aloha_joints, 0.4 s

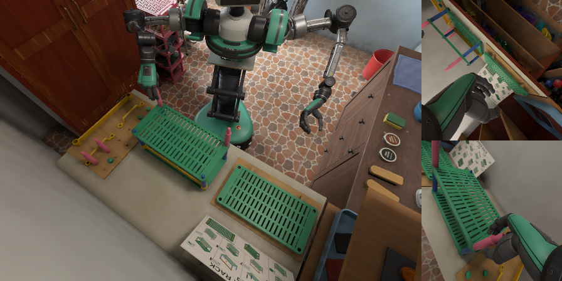R joints 102 73 -73 114 81 -77 32, 504 -270 1095, 1 1 -100, 98 18 1, 31, tips 14 22 124, 24 68 126, 6 68 125, -10 42 59, -22 41 54. L joints 65 115 -77 123 4 6 -13, 477 459 1014, 91 36 -19, -29 90 33, 34, tips 15 -23 125, 21 -71 125, 4 -71 125, -12 -72 122, -27 -74 109. Torso joints 242. Base. Camera 1047 100 1820, -45 -10 -89, -22 97 1
[1.134, 2.009, -1.346, 2.150, 0.069, 0.101, -0.232, 0.35, 0.015, -0.023, 0.125, 0.021, -0.071, 0.125, 0.004, -0.071, 0.125, -0.012, -0.072, 0.122, -0.027, -0.074, 0.109, 1.786, 1.283, -1.282, 1.994, 1.416, -1.336, 0.555, 0.32, 0.014, 0.022, 0.124, 0.024, 0.068, 0.126, 0.006, 0.068, 0.125, -0.010, 0.042, 0.059, -0.022, 0.041, 0.054, 0.242, 0.000, 0.000, 0.000]

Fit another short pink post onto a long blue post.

[1.135, 2.009, -1.347, 2.149, 0.069, 0.102, -0.232, 0.35, 0.015, -0.023, 0.125, 0.021, -0.072, 0.125, 0.004, -0.071, 0.125, -0.012, -0.071, 0.122, -0.027, -0.074, 0.109, 1.802, 1.270, -1.268, 1.978, 1.429, -1.362, 0.549, 0.31, 0.015, 0.025, 0.124, 0.024, 0.069, 0.126, 0.006, 0.069, 0.125, -0.010, 0.041, 0.064, -0.022, 0.040, 0.058, 0.242, 0.000, 0.000, 0.000]
